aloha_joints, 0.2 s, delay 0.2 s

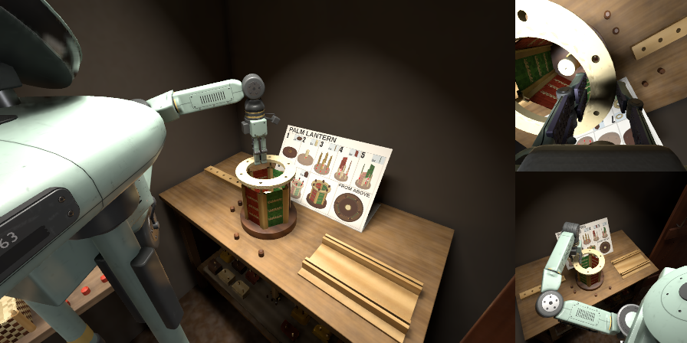R joints -29 113 79 97 65 97 -12, 666 -201 234, 0 0 -100, 87 50 0, 41. Torso joints 612. Base. Camera -72 -377 631, 83 21 -52, 20 -98 -7
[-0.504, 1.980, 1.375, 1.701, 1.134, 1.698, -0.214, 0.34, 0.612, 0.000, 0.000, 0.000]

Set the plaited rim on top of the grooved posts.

[-0.508, 1.955, 1.401, 1.738, 1.157, 1.665, -0.231, 0.27, 0.612, 0.000, 0.000, 0.000]
